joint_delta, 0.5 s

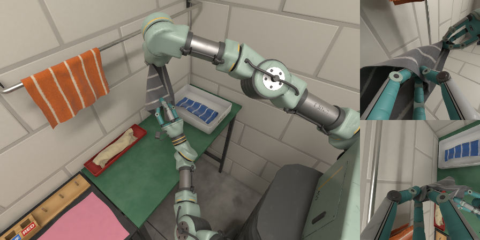R joints 121 -15 -124 18 125 -104 -83, 725 -91 1287, 60 -48 -64, -50 40 -77, 0, tips 0 -8 147, 0 5 145, -7 0 147. L joints 52 4 -62 69 -86 -52 -29, 694 -63 1119, 71 -28 65, -57 32 76, 0, tips 0 6 148, 4 -5 146, -5 -6 147. Torso joints 350. Base. Camera 260 355 1625, 44 -54 -72, -79 -61 -3

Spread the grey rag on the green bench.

R500500500500500500500550t500532476i469476463m541481459 L500500500500500500500551t500465473i466522464m536524460 B500500500
